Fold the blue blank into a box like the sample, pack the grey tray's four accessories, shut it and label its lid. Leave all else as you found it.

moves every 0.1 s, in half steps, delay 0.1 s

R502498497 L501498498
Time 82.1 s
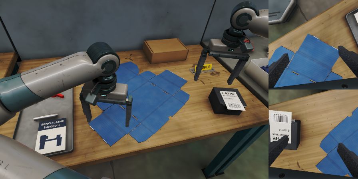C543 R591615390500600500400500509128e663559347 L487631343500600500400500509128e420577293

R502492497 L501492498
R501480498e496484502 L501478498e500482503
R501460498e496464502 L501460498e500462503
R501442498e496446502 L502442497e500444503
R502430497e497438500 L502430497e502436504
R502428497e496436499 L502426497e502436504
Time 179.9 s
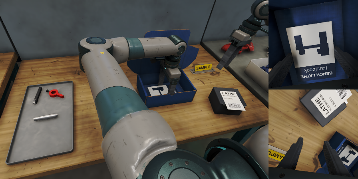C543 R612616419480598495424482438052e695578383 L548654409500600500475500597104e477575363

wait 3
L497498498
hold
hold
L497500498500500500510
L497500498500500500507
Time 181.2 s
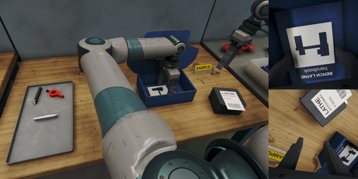C543 R612616419480598495424482438052e695578383 L548651409500600500475500597111e477574363

L491374496500498500500
L466360485500490500500
L426368473500480500500e436424465
L385400457500468500500e405438443
L353438447498460499500
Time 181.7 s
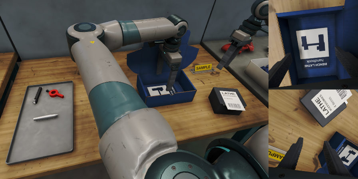C543 R612616419480598495424482438052e695578383 L539630406500600500467500595111e468561358

L336470439498454499500
L327486438498452499500
L326494439499452502500
L324496442499452502500e390502387
L324498450499452502500e401498385
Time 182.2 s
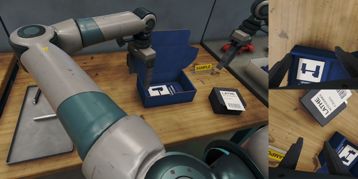C543 R612616418480598495424482438052e695578383 L507626395501600500440500580111e443559338

L319498459499450502500
L317500472500450500500
L316500484500450500500
L316500491500450500500
L315500495499452502500e462504427
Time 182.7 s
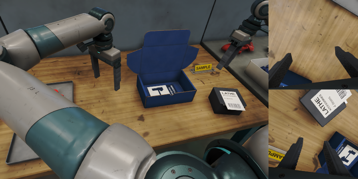C543 R612616418481598495424482438052e695578383 L472626391501600500417501556111e428560317

L315498498499452502500e471500441
L315498498499452502500e479500455
L315498498500450503500e482502460
L315500498500450503500e489506475
L315498498500450503500e495502486
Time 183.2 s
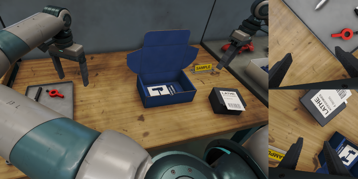C543 R612615418481598495424482438052e695578383 L436626391501600500404501526111e423561307

L315500498500452503500e501504506
L321504500500452503500e508504516
L328514500500454503500e515506533
L356536501500460503500
L393558501500472503500
